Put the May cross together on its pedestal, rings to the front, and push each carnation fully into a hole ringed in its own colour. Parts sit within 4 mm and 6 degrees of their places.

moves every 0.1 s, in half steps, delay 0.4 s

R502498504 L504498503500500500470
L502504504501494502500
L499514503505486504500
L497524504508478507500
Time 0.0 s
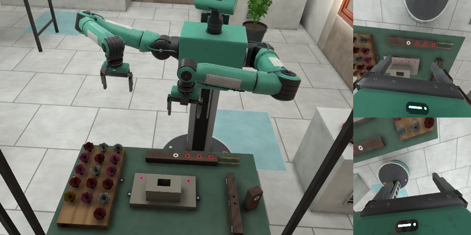C540 R439684516500600499401500513110e392639597 L514684475500600499599500487110e607640472

R503498501 L497532504512472509500
L496536505512468509500
L494538506512466509500
L494536506511466512500
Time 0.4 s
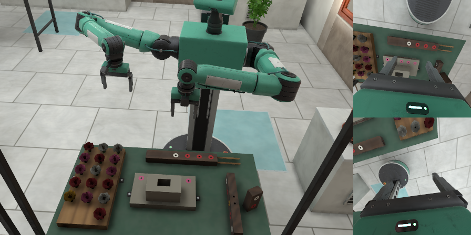C540 R439684517500600499401500513110e392639597 L514686475498600501600502494080e607641471

L493536504511466512500
L495536503513466511500
L493536504513466511500
L493536504512464509500
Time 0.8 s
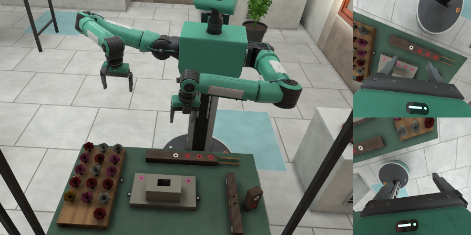C540 R439684516500600499401500513110e392639597 L512694475490599509598508517080e610648470

L493536504512466509500
L495536503511466512500
L495536503511466512500
L495536503513466511500
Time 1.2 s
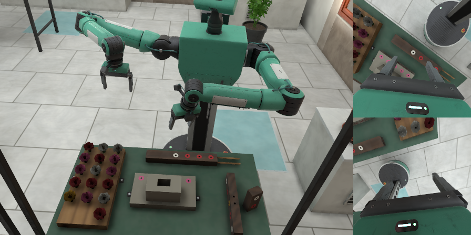C540 R439684516500600499401500513110e392639597 L511702476479597513590513542080e615655469

L494536501512466509500
L494536501512466509500
L492536502511466512500
L495536503511466512500
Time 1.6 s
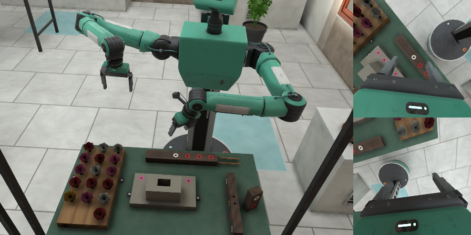C540 R439684516500600499401500513110e392639597 L509709476468594515575515564080e619663469

L495536503513466511500
L494534501513466511500
L494536501512466509500
L496536500512466509500
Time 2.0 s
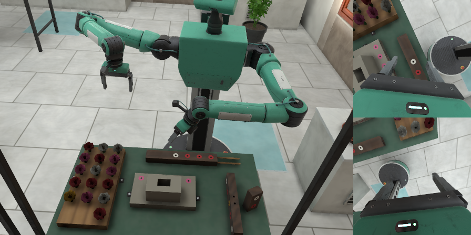C540 R439684516500600499401500513110e392639597 L507718476457589514556514582080e623670470

L496536500510468510500e515530507
L495538498510468510500
L496540500510470510500
L496544502509474509500
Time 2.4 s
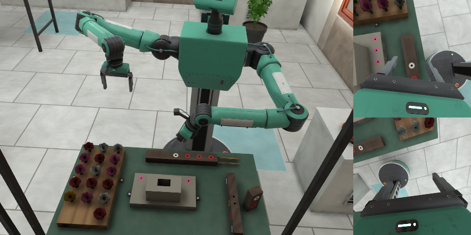C540 R439684516500600499401500513110e392639597 L505725476448585510533509594080e627678471

L498542501506482506500
L500530500504490503500
L500514500
hold
